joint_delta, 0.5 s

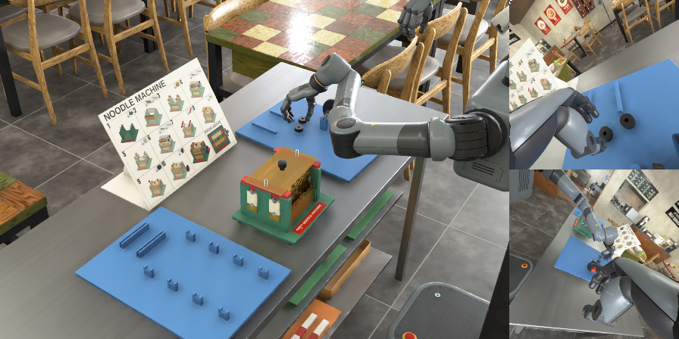R joints 121 110 -103 106 139 -80 -51, 468 -358 279, 0 -1 -100, 33 94 -1, 31, tips 17 23 123, 26 70 125, 6 70 125, -15 70 121. L joints 70 30 -68 85 39 -89 90, 673 25 70, -1 0 -100, -92 -39 1, 38, tips 17 -20 124, 26 -74 125, 6 -74 125, -15 -74 121. Torso joints 575. Base. Camera -263 1582 1172, 47 -66 -59, -81 -58 0

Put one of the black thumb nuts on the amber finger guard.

R500500500499500500500500t500500500i500500500m500500500r500500500 L467485478475467538513500t500500500i500500500m500500500r500500500 B500500500
